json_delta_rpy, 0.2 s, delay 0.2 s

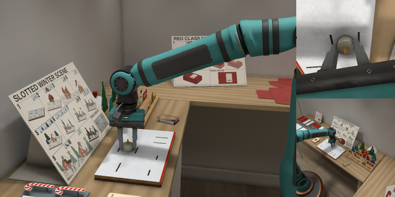R 593 75 40, 0 0 -100, 93 37 0, 34. Base. Camera 104 933 548, 41 -85 -33, -90 -43 0

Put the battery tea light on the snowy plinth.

{"arm": {"position": {"x": 0.6, "y": 0.2, "z": -0.2}, "grip": 0.42}}
